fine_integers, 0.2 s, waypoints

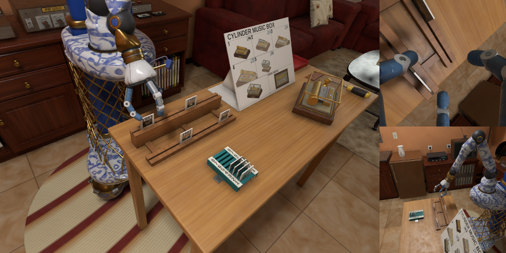R 516 -59 131, 55 2 -83, 44 -86 27, 71, tips 0 -44 147, 38 21 147, -38 22 146. Base. Camera 977 -314 555, -56 49 -67, 61 79 7
51555,-5901,13144,27754,7826,8444,7111,0,-4353,14654,3789,2149,14654,-3767,2188,14648,0,0,0

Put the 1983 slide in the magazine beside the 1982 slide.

50662,-6404,12944,27791,7832,8328,7135,0,-4376,14658,3822,2160,14658,-3739,2144,14652,1,-1,1
